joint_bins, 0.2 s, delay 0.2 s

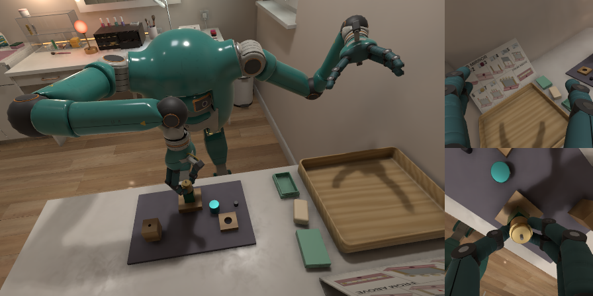R joints 118 51 -78 112 94 -87 138, 449 -50 95, 6 -3 -100, 63 -77 6, 20, tips 0 -18 145, 12 19 146, -12 18 146. L joints 17 56 72 125 -81 79 -122, 407 437 334, 88 -41 -22, -47 -79 -40, 126, tips 0 75 145, 12 -74 147, -12 -74 147. Torso joints 377. Base. Camera 880 5 604, -74 10 -67, 18 98 -6

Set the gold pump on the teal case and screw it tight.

127 129 129 129 127 128 114 51 128 124 129 128 132 129 128 132 129 128 128 128 128 128 128 128 255 128 128 128 128 128 128 128 128 128 128 128 128 128
